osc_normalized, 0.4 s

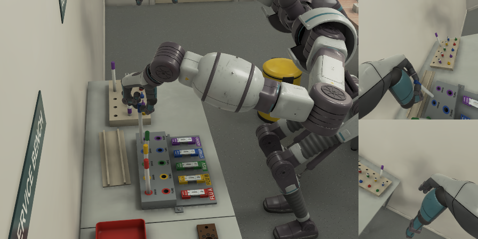R 659 -160 283, 0 0 -100, 100 0 0, 119, tips 21 -14 152, 30 130 154, 6 130 155. L 764 464 175, 4 -4 -100, -75 66 -6, 1, tips 24 -42 133, 27 -71 135, 9 -55 81. Camera 792 1739 1014, -10 -82 -57, -99 11 1

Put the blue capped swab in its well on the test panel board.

[0.000, 0.002, 0.000, 0.000, 0.000, 0.000, -1.00, 0.000, 0.000, 0.000, 0.000, 0.000, 0.000, 0.000, 0.000, 0.000, -0.039, 0.107, -0.029, 0.000, 0.000, 0.000, 1.00, 0.000, 0.000, 0.000, 0.000, 0.000, 0.000, 0.000, 0.000, 0.000]
